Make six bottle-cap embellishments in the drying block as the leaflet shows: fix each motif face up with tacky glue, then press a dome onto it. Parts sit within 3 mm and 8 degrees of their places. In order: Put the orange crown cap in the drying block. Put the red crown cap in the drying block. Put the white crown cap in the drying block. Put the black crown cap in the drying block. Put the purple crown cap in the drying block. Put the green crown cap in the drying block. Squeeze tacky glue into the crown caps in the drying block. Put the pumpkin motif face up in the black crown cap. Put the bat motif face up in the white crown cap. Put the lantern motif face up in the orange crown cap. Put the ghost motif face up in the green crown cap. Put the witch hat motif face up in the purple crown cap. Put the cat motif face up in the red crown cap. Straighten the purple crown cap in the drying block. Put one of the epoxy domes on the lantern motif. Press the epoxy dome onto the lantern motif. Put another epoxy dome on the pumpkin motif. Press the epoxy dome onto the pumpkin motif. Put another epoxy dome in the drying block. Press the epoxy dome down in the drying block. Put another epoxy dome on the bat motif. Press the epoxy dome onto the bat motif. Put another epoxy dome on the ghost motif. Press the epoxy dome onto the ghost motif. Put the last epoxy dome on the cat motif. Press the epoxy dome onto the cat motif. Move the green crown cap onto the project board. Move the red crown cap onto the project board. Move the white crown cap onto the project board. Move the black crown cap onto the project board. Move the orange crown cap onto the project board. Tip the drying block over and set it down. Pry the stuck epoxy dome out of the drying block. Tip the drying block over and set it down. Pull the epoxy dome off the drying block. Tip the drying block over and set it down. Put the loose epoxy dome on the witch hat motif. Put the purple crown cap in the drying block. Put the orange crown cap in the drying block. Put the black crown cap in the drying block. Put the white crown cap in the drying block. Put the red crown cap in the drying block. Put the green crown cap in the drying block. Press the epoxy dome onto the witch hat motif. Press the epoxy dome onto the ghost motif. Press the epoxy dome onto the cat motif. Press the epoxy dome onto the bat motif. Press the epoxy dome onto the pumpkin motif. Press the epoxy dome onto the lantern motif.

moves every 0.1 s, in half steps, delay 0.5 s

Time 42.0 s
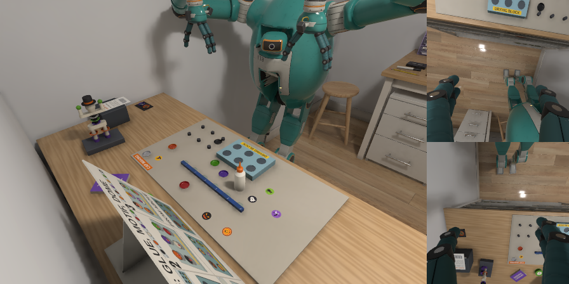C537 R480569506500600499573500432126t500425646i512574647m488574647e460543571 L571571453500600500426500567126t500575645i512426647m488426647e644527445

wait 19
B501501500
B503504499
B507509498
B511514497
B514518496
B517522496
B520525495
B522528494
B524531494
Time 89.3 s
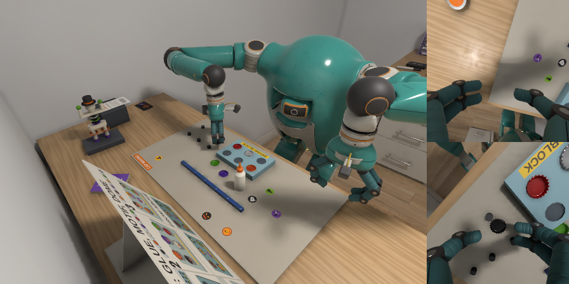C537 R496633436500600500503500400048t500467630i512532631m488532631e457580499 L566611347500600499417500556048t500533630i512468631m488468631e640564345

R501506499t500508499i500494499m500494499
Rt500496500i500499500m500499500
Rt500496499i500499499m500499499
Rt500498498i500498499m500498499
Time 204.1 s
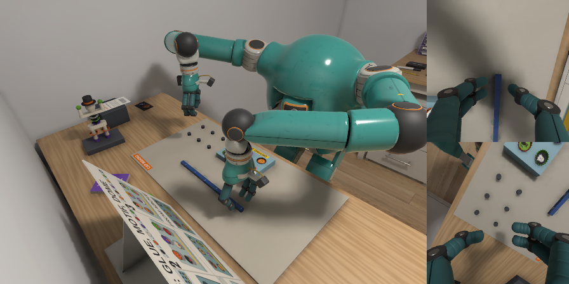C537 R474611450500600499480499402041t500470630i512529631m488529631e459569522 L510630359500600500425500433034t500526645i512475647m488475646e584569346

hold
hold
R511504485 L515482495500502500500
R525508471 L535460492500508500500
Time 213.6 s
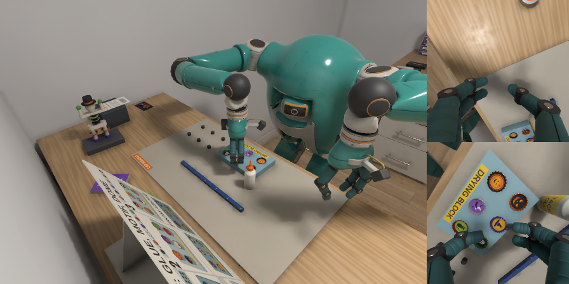C537 R513628403500600500492500400042t500470629i512529630m488529631e470580463 L565611347500600500404500473034t500526645i512475647m488475646e640561346

R499528501
R499528501
R500518500
R500510500
hold
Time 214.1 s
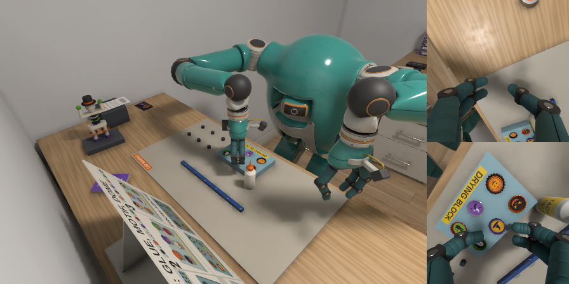C537 R513630403500600500492500400042t500470629i512529630m488529631e469581464 L565611347500600500404500473034t500526645i512475647m488475646e640561346

hold
Rt500506501i500496501m500496500
Rt500514501i500489501m500488500
Rt500513500i500489501m500488500
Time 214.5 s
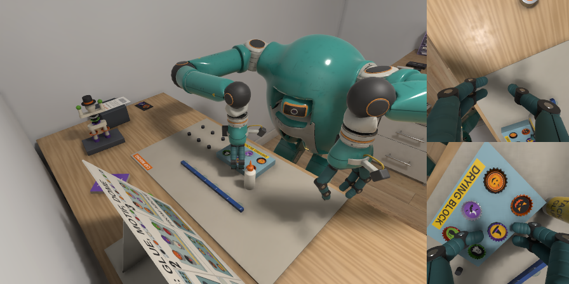C537 R512634403500600500492500400042t500470629i512529630m488529631e469583464 L565611347500600500404500473034t500526645i512475647m488475646e640561346

Ri500489500m500500499
R501502501500500500500t500495499i500500499m500498498
Rt500496498i500498498m500496497
Rt500497498
Rt500501499i500497499m500494499
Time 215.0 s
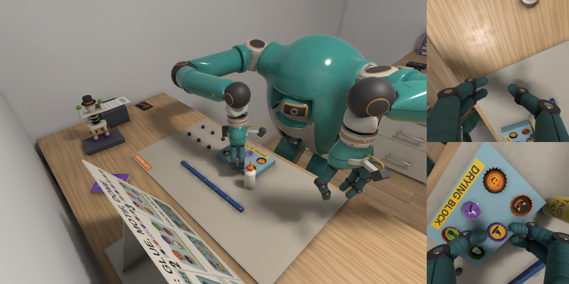C537 R512634403500600500492500400026t500480630i512522631m488525632e469583464 L565611347500600500404500473034t500526645i512475647m488475646e640561346

hold
hold
hold
R500500500
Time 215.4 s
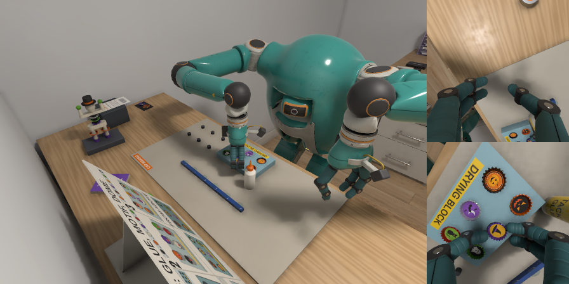C537 R512634403500600499492499400029t500476629i512520630m488525631e469583464 L565611347500600500404500473034t500526645i512475647m488475646e640561346

hold
hold
hold
R500500500
hold
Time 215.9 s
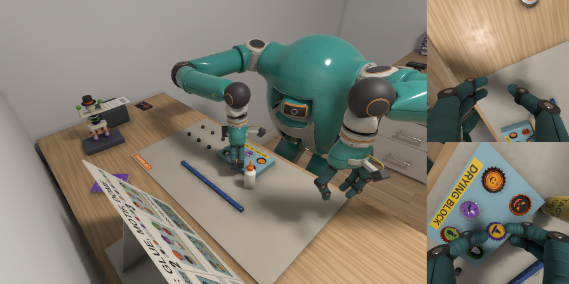C537 R512634403500600499492499400027t500477629i512519630m488524631e469583464 L565611347500600500404500473034t500526645i512475647m488475646e640561346

Rt500502499i500498500
hold
Ri500499500m500497499 L497502500
Rt500501500m500499500 L483506503500496500500
Rt500499500i500501500m500501500 L464512510500490500500
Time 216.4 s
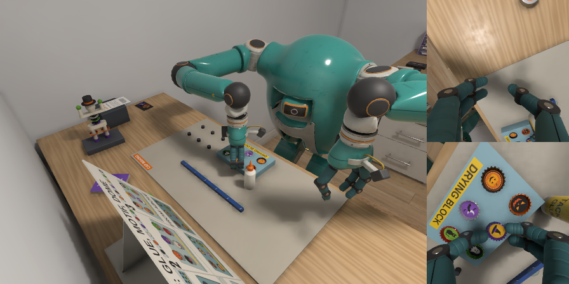C537 R512634403500600500492500400027t500477629i512519630m488523631e469583464 L565611347500600500404500473034t500526645i512475647m488475646e640561346

Rt500497500i500503500m500502500 L433524516500484500500
R501498501t500496500i500504500m500504500 L407534520500478500500
R500484503t500495500i500506500m500505500 L396538523500474500500
R497468506t500495500i500508500m500505499 L392538525500474500500
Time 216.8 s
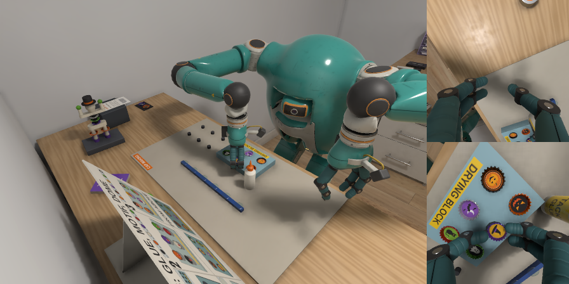C537 R512634403500600500492500400026t500477629i512518630m488523631e469583464 L565611347500600500404500473034t500526645i512475647m488475646e638561345

R489448517m500503499 L389538525500474500500e388516499
R476434532m500501499 L390538526499474501500
R454430552t500499501 L392536525499474501500
R437434573e465450585 L402534523499476501500
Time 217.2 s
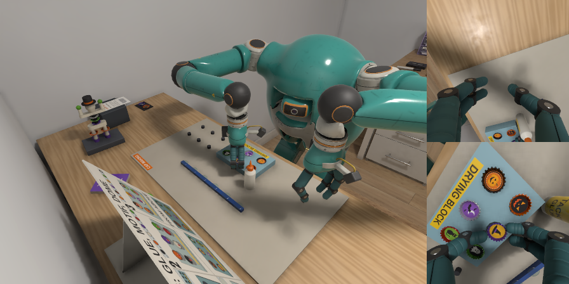C537 R512633403500600500492500400032t500474629i512521630m488526631e469583464 L548617350500600500408500460034t500526645i512475647m488475646e619565341

R429446584e465446604 L427526517499482501500
R428462589e470468611 L457514511499490501500
R427480590i500500501e477488613 L482506505
R425496589e484498614
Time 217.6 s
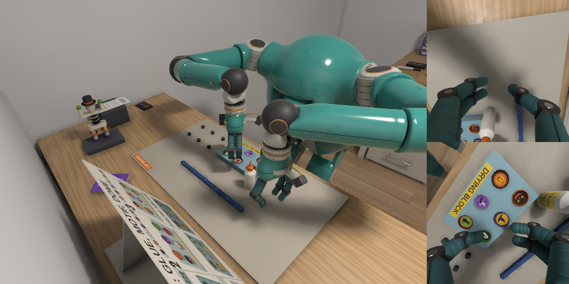C537 R508621408500600499492499400042t500470629i512528630m488529630e465576471 L524625356500600501418501442034t500526645i512475647m488475646e595569343

R426500587e494496615
R425502589
R426500587
R426502587
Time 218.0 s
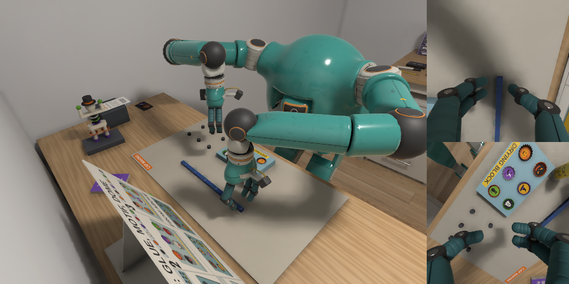C537 R493611427500600499492499400042t500470630i512529630m488529630e459569496 L510630359501600500426501433034t500526645i512475647m488475646e584572346

R429500584
R436500577
R452500557
R471500533
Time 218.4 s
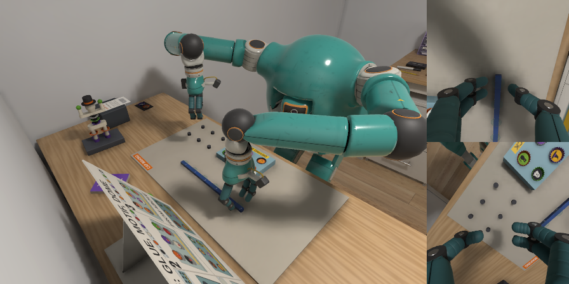C537 R479610444500600499492499400042t500470630i512529631m488529630e458568515 L510630359500600500426500433034t500526645i512475647m488475646e584572346

R486500515
hold
hold
R503502497500502500500 L501498499
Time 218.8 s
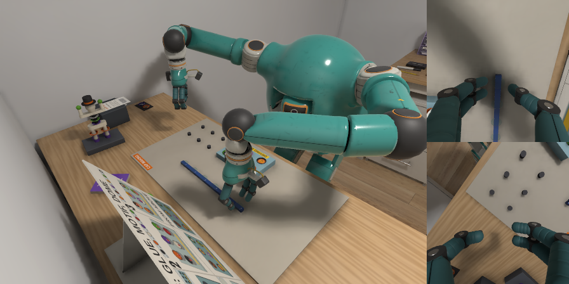C537 R462611464500600499492499400042t500470630i512529631m488529630e465566539 L510630360500600500425500433034t500526645i512475647m488475646e584572346

R512504487500510500500 L515482495500504500500
R523508472500520500500 L535460492500508500500
R542514449501536501500e478504447 L565436484500514500500
R560520427501550501500e471512423 L591424479500522500500
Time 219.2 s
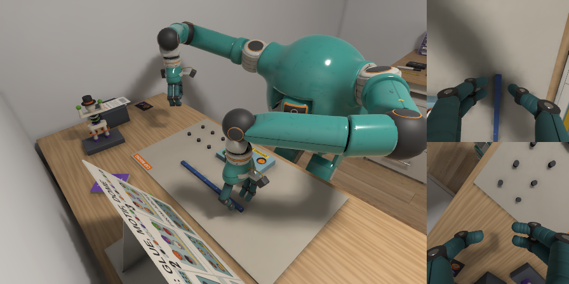C537 R459611467500600499492499400042t500470630i512529631m488529630e466565541 L510630359500600500425500433034t500526645i512475647m488475646e584572346

R572522414500558500500e470518406 L607432474501526499500
R575524411500562500500e474520396 L610452474501526499500
R573524410500564500500e482518390 L611474475501526499500
R575524411500566500500e492512388 L612492476501526499500
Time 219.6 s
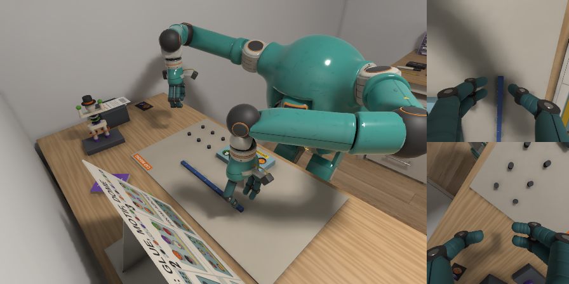C537 R463612463500600499481499402042t500470630i512529631m488529630e463566535 L516624358500600500423500437034t500526645i512475647m488475646e592568344

R575522411500566500500 L608500475501526499500
R573522410499564499500 L600500478501524499500
R573526410499564499500 L573500483501518499500
R574524413499564501500 L545500490500512500500
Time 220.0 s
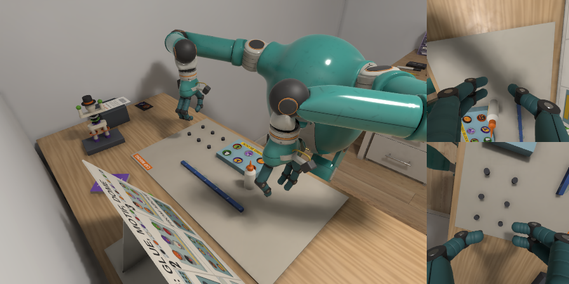C537 R478617444500600500441500419042t500470630i512529631m488529630e458570512 L539611353499600500412499453034t500526645i512475647m488475646e616563341

R572524414499562501500 L521502495
R567520420500556500500
R549516442500542500500
R531510464497528500500
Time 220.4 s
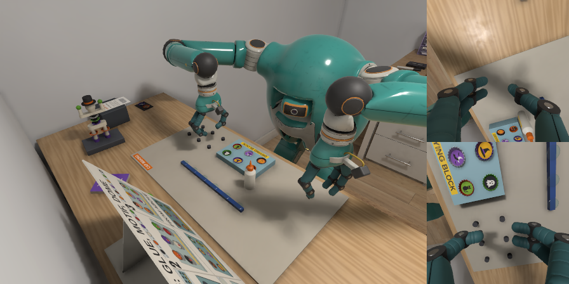C537 R495622424501600500410501456042t500470630i512529631m488529630e460573486 L561611348500600500405500470034t500526645i512475647m488475646e637561345

R514504483497514500500
hold
hold
hold
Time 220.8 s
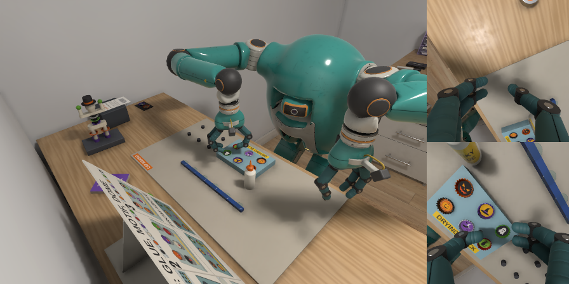C537 R510627406500600501400500499042t500470630i512529631m488529630e468575466 L565611347500600500404500473034t500526645i512475647m488475646e640561346

R500518503e500504500
R502532504e497510503
R501530501501500499500 L500500500
R500520500
